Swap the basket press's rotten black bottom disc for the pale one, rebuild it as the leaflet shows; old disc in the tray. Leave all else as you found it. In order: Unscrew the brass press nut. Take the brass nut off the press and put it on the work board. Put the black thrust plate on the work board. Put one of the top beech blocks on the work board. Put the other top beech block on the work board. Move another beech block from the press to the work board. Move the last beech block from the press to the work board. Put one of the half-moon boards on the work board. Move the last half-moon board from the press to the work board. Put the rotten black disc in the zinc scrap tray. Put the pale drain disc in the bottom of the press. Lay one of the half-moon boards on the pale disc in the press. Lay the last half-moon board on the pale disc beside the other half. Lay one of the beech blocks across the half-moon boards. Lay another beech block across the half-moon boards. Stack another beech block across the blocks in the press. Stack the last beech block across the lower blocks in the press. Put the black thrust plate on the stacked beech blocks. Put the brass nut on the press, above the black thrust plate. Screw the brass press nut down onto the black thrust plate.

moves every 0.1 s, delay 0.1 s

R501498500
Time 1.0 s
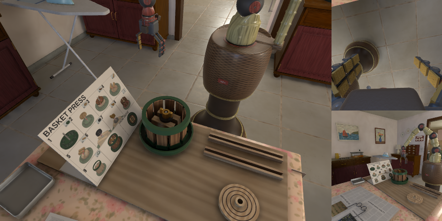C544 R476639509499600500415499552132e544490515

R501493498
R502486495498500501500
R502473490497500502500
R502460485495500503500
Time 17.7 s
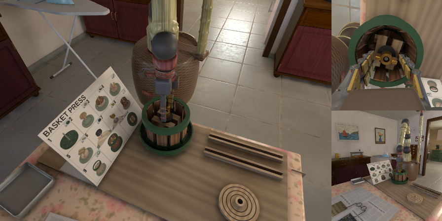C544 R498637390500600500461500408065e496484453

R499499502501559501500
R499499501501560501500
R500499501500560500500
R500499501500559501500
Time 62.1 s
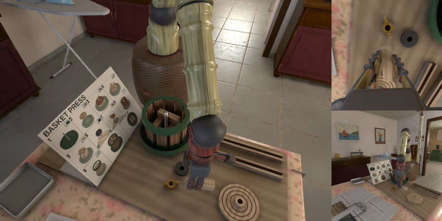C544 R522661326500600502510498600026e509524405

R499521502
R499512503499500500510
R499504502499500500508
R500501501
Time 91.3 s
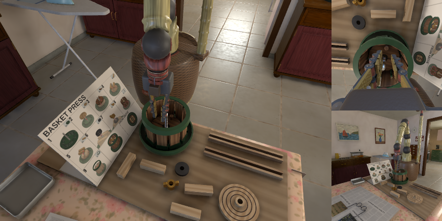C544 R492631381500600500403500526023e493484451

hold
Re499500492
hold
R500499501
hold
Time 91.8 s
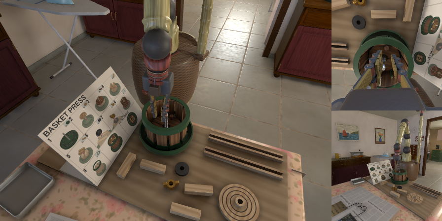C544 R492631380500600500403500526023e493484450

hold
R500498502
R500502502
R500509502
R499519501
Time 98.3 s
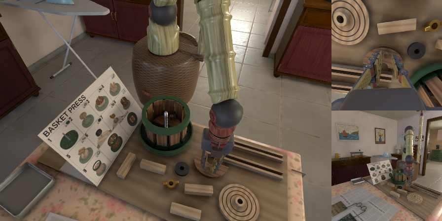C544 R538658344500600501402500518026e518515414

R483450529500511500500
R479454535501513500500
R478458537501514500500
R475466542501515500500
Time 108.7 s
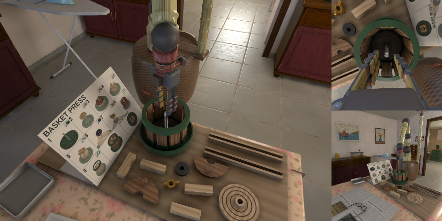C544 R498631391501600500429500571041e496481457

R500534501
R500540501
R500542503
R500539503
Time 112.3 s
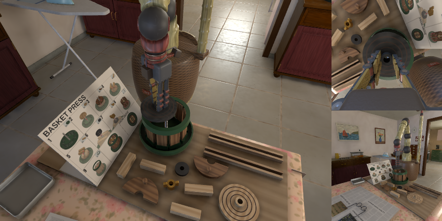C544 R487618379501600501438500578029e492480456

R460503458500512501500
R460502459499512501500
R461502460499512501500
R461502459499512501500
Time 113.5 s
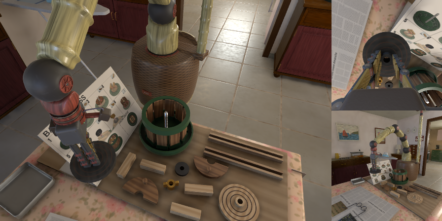C544 R440623329501600501482499598029e470504419

R460503459499512501500
R458505462499513501500
R454507468499513501500
R450512480499514500500
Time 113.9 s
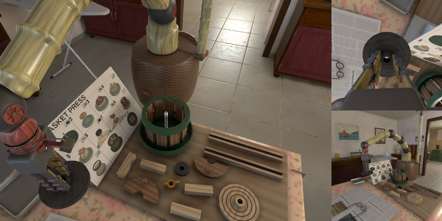C544 R421626311500600502502498600029e458526405

R448516493499515500500
R449519508499514501500
R451520519499513501500
R453521527499513501500
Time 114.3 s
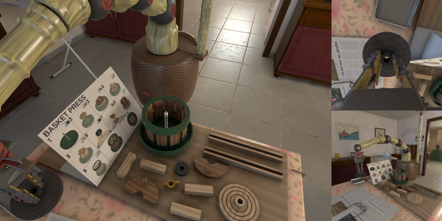C544 R403633311501600501519498598029e449537402

R454521529499513501500
R455522530500512501500
R456523528500511500500
R459521526500510500500
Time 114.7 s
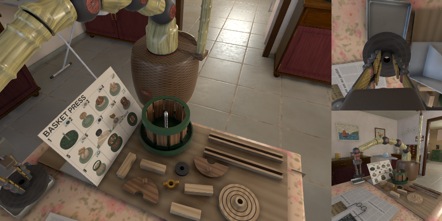C544 R384643322501600501536499593029e439541407

R465517523500510501500
R475510518500507501500
R485505512500504501500
R494501506
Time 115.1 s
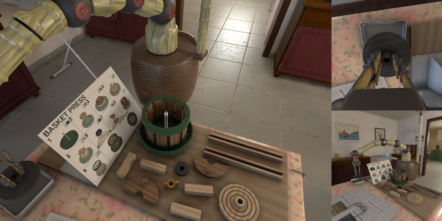C544 R371650330501600501546499589029e431546410

R499499502
R501498501500500500500
hold
hold
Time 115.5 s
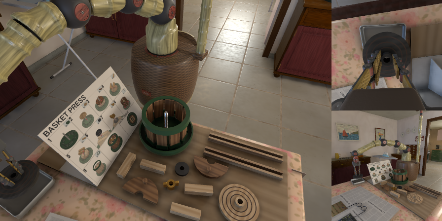C544 R370650331500600501547499588029e430547411

hold
hold
R502497502
hold
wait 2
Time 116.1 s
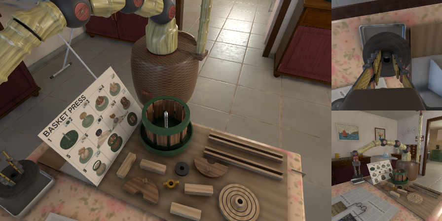C544 R370650331501600501547499588029e430547411

R498504500
R494512500
R491522500
R491526500
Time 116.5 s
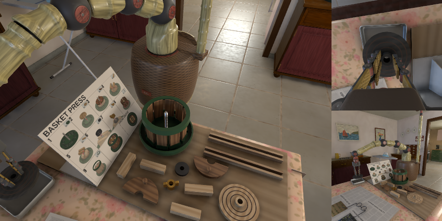C544 R369654330501600501547499588029e429553410

R495525501
R499521502
R501517502
R502517503
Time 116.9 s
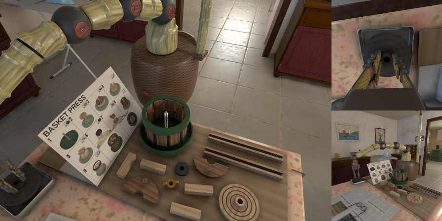C544 R366664330501600501547499588029e427560409

R501514502
R501510502
hold
hold
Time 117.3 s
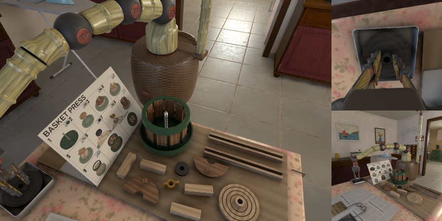C544 R366670330500600500547500588029e427564408

R501500502
hold
hold
R502499502
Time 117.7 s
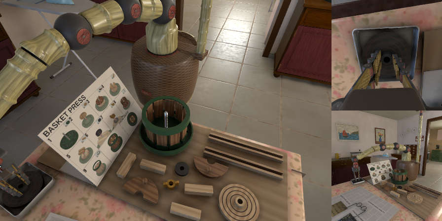C544 R366670330500600500547499588029e427564408

R502498502500500500516
hold
R501498502
hold
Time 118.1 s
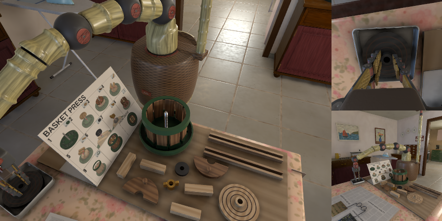C544 R366670330500600500547499588029e427564408

hold
R501497502
hold
hold
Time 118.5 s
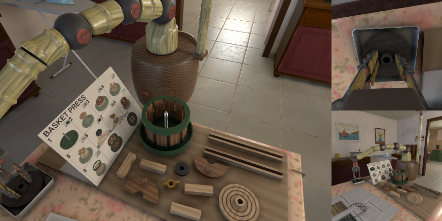C544 R366670330500600501547499588045e427564408

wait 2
R501490502
R501479502
R502462500
R507452499500499500500
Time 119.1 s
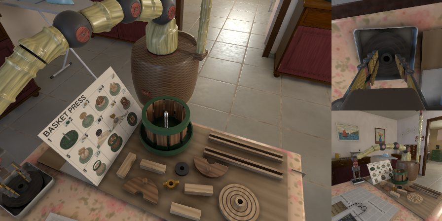C544 R366667330500600501547499588045e427561409

R519454493500496500500
R533465487500494500500
R545480481501491500500
R550488477500490500500
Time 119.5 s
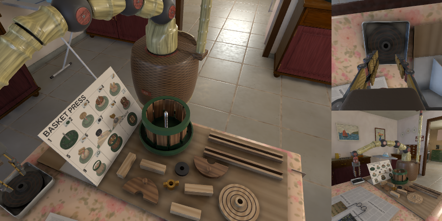C544 R373650327500600500543500590045e432548409

R554493476500489499500
R553492477500489499500
R554493480500489499500
R554494482500489500500
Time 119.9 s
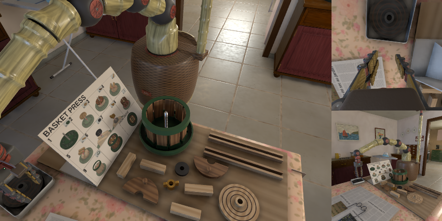C544 R396647316500600501528499596045e445542403

R556495486500489500500
R556497489500489500500
R557498494499489499500
R557500498499489499500
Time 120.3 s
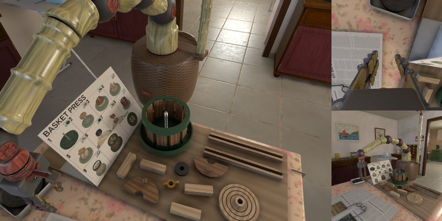C544 R416646310500600501514499599045e455538401

R557501503500490499500
R558502505500490499500
R558503505500489499500
R558503505500489499500
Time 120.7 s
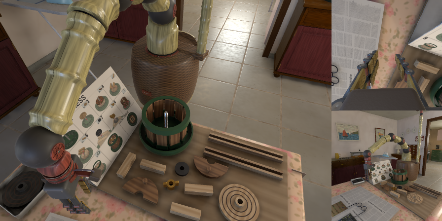C544 R443647309500600500497500600045e469530401

R557503506500489499500
R557504506500490499500
R557503506500490500500
R557502505500489500500
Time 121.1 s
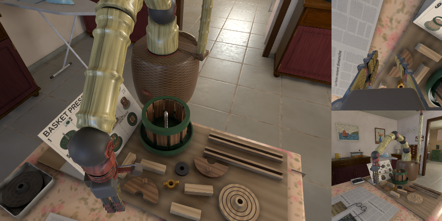C544 R463649311500600501484499599045e478527401

R558503506500489499500
R557502505500489499500
R557503506500489499500
R557503506500489499500
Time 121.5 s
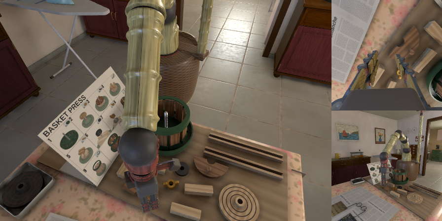C544 R490651312500600501467499595045e494525401

R557503506500490499500
R557503505500490499500
R557503505500489499500
R557503505500489500500
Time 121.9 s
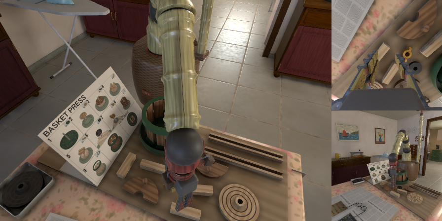C544 R513654314500600501454499589045e506526401

R557502505499489500500
R558503506499490499500
R558503506500490499500
R556503505500489499500
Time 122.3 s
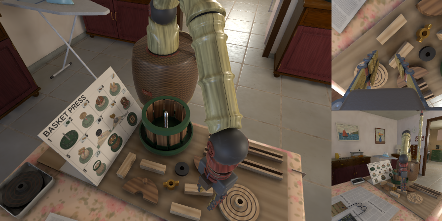C544 R537656315500600501441499581045e518529401

R551502504500490499500
R544502504500492499500
R532500503500494499500
R520500503499496499500
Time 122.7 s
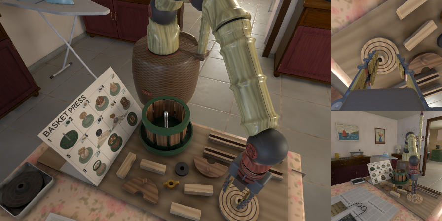C544 R555657316500600501432499573045e526533402

R509499502
R502498502
R499498502500500500500
hold
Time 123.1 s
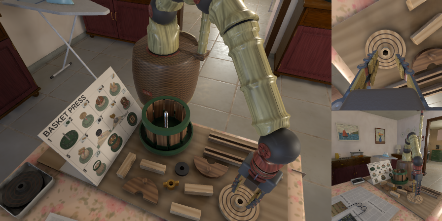C544 R561658316500600500429500571045e529534402

hold
hold
hold
R498497501
hold
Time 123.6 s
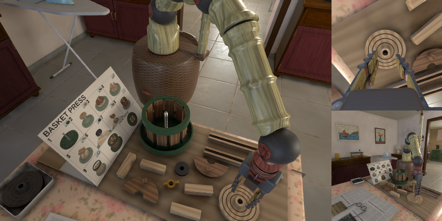C544 R561658316500600500429500571045e529534402

hold
hold
R499505499
R499512497
R499518497
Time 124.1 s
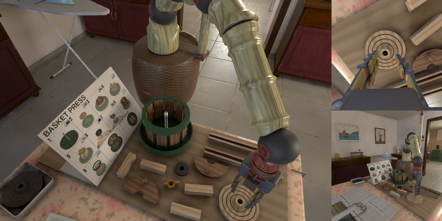C544 R560659316500600500429500571045e529537401

R500517498
R500514501
R500510502
hold
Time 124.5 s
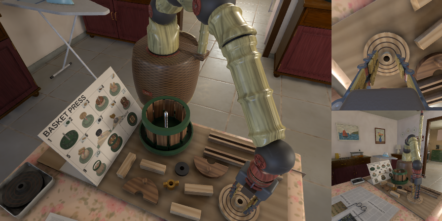C544 R560666314500600501429499571045e529541399

R499501502
hold
R499498501500500500475
hold
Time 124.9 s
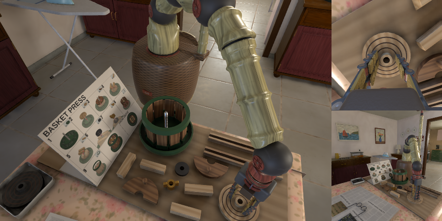C544 R560668315500600500429500571045e529542399

hold
hold
hold
hold
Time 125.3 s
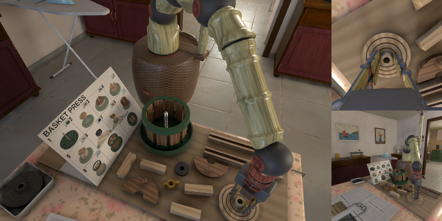C544 R560668314500600501429500571033e529542399

R500498502
hold
hold
hold
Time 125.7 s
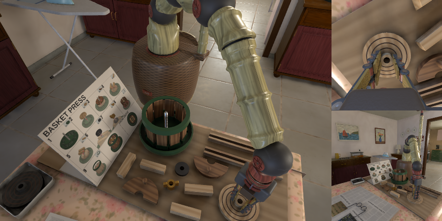C544 R560668314500600501429500571029e529542399

R500490502
R499480502
R496464504
R491455510
R483454521
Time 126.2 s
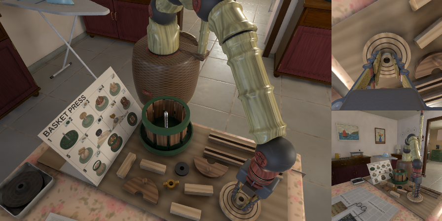C544 R559659315500600500429500571029e528533402

R475461532
R470467538
R468468539
R468470539
